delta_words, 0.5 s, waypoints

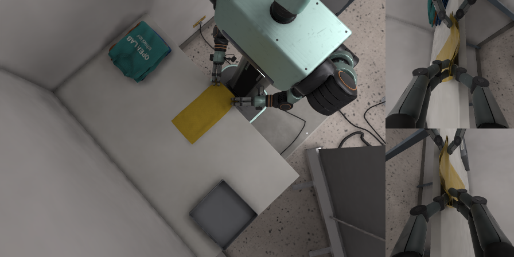R 122 1297 362, -9 29 -95, -27 -93 -25, 0, tips 0 -7 145, 12 5 147, -12 4 147. L 207 1298 269, -96 27 4, 28 93 25, 0, tips 0 9 147, 12 -5 147, -12 -6 148. Base. Camera 1322, 0 99 10, 100 0 0

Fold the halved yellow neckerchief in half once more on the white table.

R left 20 up 38 near 18 tipaway 8 tipright 14t500514493i500488494m500487494 L left 19 up 37 near 18 tipaway 14 cw 3 tipright 8 open 1t500482491i500513494m500515493 B500500500
